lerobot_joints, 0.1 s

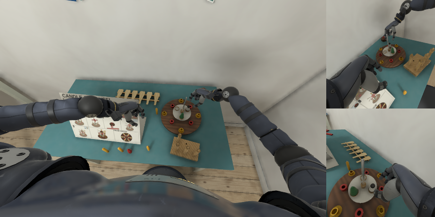R joints 36 34 -48 82 72 -48 0, 565 -104 144, -17 37 -91, 86 51 5, 21, tips 15 22 124, 15 72 125, 6 43 74, -10 40 66, -22 39 60. L joints 40 76 -70 137 48 -40 51, 354 162 238, -16 -31 -94, -91 42 1, 20, tips 15 -22 124, 15 -71 126, 6 -44 74, -10 -40 66, -21 -39 60. Torso joints 816. Base. Camera 118 10 753, 52 8 -85, 15 -99 0
{"right_j1.pos": 35.9, "right_j2.pos": 33.7, "right_j3.pos": -48.1, "right_j4.pos": 82.2, "right_j5.pos": 71.7, "right_j6.pos": -47.9, "right_j7.pos": -0.2, "right_grip.pos": 22, "right_thumb_x.pos": 15.2, "right_thumb_y.pos": 21.9, "right_thumb_z.pos": 124.0, "right_index_x.pos": 15.3, "right_index_y.pos": 72.0, "right_index_z.pos": 125.4, "right_middle_x.pos": 6.1, "right_middle_y.pos": 43.2, "right_middle_z.pos": 74.3, "right_ring_x.pos": -10.1, "right_ring_y.pos": 40.4, "right_ring_z.pos": 66.2, "right_little_x.pos": -21.7, "right_little_y.pos": 38.9, "right_little_z.pos": 59.7, "left_j1.pos": 39.6, "left_j2.pos": 75.6, "left_j3.pos": -69.6, "left_j4.pos": 137.3, "left_j5.pos": 48.5, "left_j6.pos": -39.8, "left_j7.pos": 51.0, "left_grip.pos": 21, "left_thumb_x.pos": 14.7, "left_thumb_y.pos": -22.2, "left_thumb_z.pos": 124.1, "left_index_x.pos": 15.1, "left_index_y.pos": -70.8, "left_index_z.pos": 125.5, "left_middle_x.pos": 6.1, "left_middle_y.pos": -43.7, "left_middle_z.pos": 74.2, "left_ring_x.pos": -9.8, "left_ring_y.pos": -40.2, "left_ring_z.pos": 65.9, "left_little_x.pos": -21.3, "left_little_y.pos": -38.8, "left_little_z.pos": 59.8, "t1.pos": 815.8, "forward.pos": 0.0, "left.pos": 0.0, "turn_left.pos": 0.0}

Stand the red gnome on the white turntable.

{"right_j1.pos": 35.9, "right_j2.pos": 33.7, "right_j3.pos": -48.1, "right_j4.pos": 82.2, "right_j5.pos": 71.7, "right_j6.pos": -47.9, "right_j7.pos": -0.2, "right_grip.pos": 22, "right_thumb_x.pos": 15.3, "right_thumb_y.pos": 21.6, "right_thumb_z.pos": 124.1, "right_index_x.pos": 15.1, "right_index_y.pos": 72.0, "right_index_z.pos": 125.2, "right_middle_x.pos": 5.9, "right_middle_y.pos": 43.7, "right_middle_z.pos": 74.1, "right_ring_x.pos": -10.4, "right_ring_y.pos": 40.6, "right_ring_z.pos": 65.7, "right_little_x.pos": -21.4, "right_little_y.pos": 38.8, "right_little_z.pos": 59.7, "left_j1.pos": 31.8, "left_j2.pos": 77.6, "left_j3.pos": -72.9, "left_j4.pos": 134.3, "left_j5.pos": 41.0, "left_j6.pos": -29.8, "left_j7.pos": 50.3, "left_grip.pos": 21, "left_thumb_x.pos": 14.9, "left_thumb_y.pos": -22.8, "left_thumb_z.pos": 124.0, "left_index_x.pos": 14.9, "left_index_y.pos": -71.1, "left_index_z.pos": 125.6, "left_middle_x.pos": 6.1, "left_middle_y.pos": -43.2, "left_middle_z.pos": 74.1, "left_ring_x.pos": -9.8, "left_ring_y.pos": -40.4, "left_ring_z.pos": 66.3, "left_little_x.pos": -21.0, "left_little_y.pos": -39.3, "left_little_z.pos": 59.8, "t1.pos": 815.8, "forward.pos": 0.0, "left.pos": 0.0, "turn_left.pos": 0.0}
